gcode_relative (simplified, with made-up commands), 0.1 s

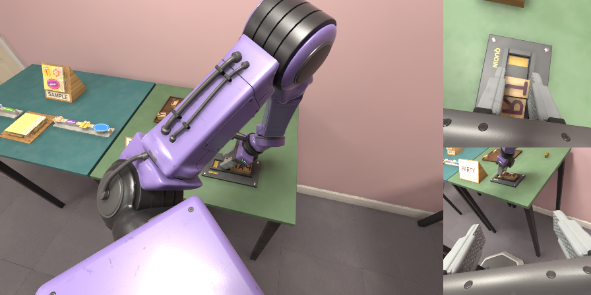R 335 -187 1110, 13 90 -43, 98 -17 -6, 94. L 337 394 891, -40 44 -81, 74 67 -1, 33. Base. Head 56 52. Camera 92 62 1493, 34 51 -79, 83 -56 0

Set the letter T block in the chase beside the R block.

T2 G91 G1 X0.5 Y-0.2 Z-2.8 A0.0 B0.0 C0.0 S24.9
